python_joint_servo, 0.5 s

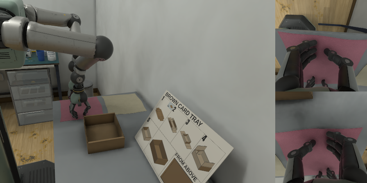R joints 83 12 -123 112 -60 -18 9, 346 -44 18, 0 0 -100, -100 4 0, 29, tips 0 -24 145, 23 22 146, 0 22 146, -23 22 146. L joints 85 27 -126 117 -56 -21 -7, 354 130 17, 0 -1 -100, 100 -5 0, 19, tips 0 17 142, 23 -20 145, 0 -20 145, -23 -20 145. Torso joints 792. Base. Camera 228 -1029 670, 39 80 -45, 91 -40 8
right.servo_j([1.448, 0.211, -2.139, 1.949, -1.045, -0.323, 0.160])
right.gripper.move(0.029)
right.move_thumb(0.000, -0.024, 0.145)
right.move_index(0.023, 0.022, 0.146)
right.move_middle(0.000, 0.022, 0.146)
right.move_ring(-0.023, 0.022, 0.146)
left.servo_j([1.476, 0.468, -2.199, 2.049, -0.985, -0.370, -0.121])
left.gripper.move(0.019)
left.move_thumb(0.000, 0.017, 0.142)
left.move_index(0.023, -0.020, 0.145)
left.move_middle(0.000, -0.020, 0.145)
left.move_ring(-0.023, -0.020, 0.145)
torso.move(0.792)
base.move(0.000, 0.000, 0.000)

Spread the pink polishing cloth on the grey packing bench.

right.servo_j([1.443, 0.209, -2.143, 1.946, -1.042, -0.328, 0.158])
right.gripper.move(0.004)
right.move_thumb(0.000, -0.008, 0.139)
right.move_index(0.023, 0.016, 0.145)
right.move_middle(0.000, 0.015, 0.144)
right.move_ring(-0.023, 0.015, 0.144)
left.servo_j([1.473, 0.469, -2.201, 2.046, -0.980, -0.375, -0.126])
left.gripper.move(0.023)
left.move_thumb(0.000, 0.019, 0.144)
left.move_index(0.023, -0.019, 0.146)
left.move_middle(0.000, -0.019, 0.146)
left.move_ring(-0.023, -0.019, 0.147)
